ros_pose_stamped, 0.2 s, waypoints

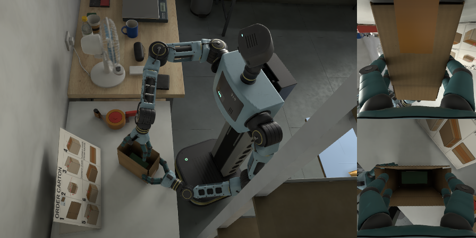R 554 -2 216, 29 18 -94, 54 -84 0, 110, tips 19 -62 131, 19 64 131, -19 63 130, -19 -62 131. L 500 68 96, 56 -83 0, 83 56 0, 105, tips 19 60 131, 19 -61 131, -19 -62 131, -19 61 131. Base. Camera 720 565 1489, -28 -44 -85, -92 39 10
right_pose: {position: {x: 0.5540, y: -0.0020, z: 0.2158}, orientation: {x: -0.944, y: -0.280, z: -0.168, w: 0.048}}
right_gripper: {position: 0.1098}
right_thumb: {thumb_x: 0.0186, thumb_y: -0.0624, thumb_z: 0.1305}
right_index: {index_x: 0.0186, index_y: 0.0636, index_z: 0.1305}
right_middle: {middle_x: -0.0186, middle_y: 0.0632, middle_z: 0.1305}
right_ring: {ring_x: -0.0186, ring_y: -0.0625, ring_z: 0.1306}
left_pose: {position: {x: 0.4996, y: 0.0683, z: 0.0960}, orientation: {x: 0.332, y: 0.625, z: -0.329, w: 0.625}}
left_gripper: {position: 0.1046}
left_thumb: {thumb_x: 0.0186, thumb_y: 0.0596, thumb_z: 0.1312}
left_index: {index_x: 0.0186, index_y: -0.0611, index_z: 0.1312}
left_middle: {middle_x: -0.0186, middle_y: -0.0618, middle_z: 0.1313}
left_ring: {ring_x: -0.0186, ring_y: 0.0609, ring_z: 0.1314}
base: {forward: 0.0000, left: 0.0000, turn_left: 0.000}

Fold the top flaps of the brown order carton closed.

right_pose: {position: {x: 0.5715, y: -0.0382, z: 0.2442}, orientation: {x: -0.944, y: -0.280, z: -0.166, w: 0.048}}
right_gripper: {position: 0.0896}
right_thumb: {thumb_x: 0.0186, thumb_y: -0.0484, thumb_z: 0.1315}
right_index: {index_x: 0.0186, index_y: 0.0506, index_z: 0.1315}
right_middle: {middle_x: -0.0186, middle_y: 0.0492, middle_z: 0.1314}
right_ring: {ring_x: -0.0186, ring_y: -0.0494, ring_z: 0.1316}
left_pose: {position: {x: 0.4997, y: 0.0684, z: 0.0962}, orientation: {x: 0.331, y: 0.626, z: -0.329, w: 0.625}}
left_gripper: {position: 0.0902}
left_thumb: {thumb_x: 0.0186, thumb_y: 0.0459, thumb_z: 0.1341}
left_index: {index_x: 0.0186, index_y: -0.0370, index_z: 0.1352}
left_middle: {middle_x: -0.0186, middle_y: -0.0447, middle_z: 0.1352}
left_ring: {ring_x: -0.0186, ring_y: 0.0464, ring_z: 0.1345}
base: {forward: -0.0001, left: 0.0000, turn_left: -0.001}
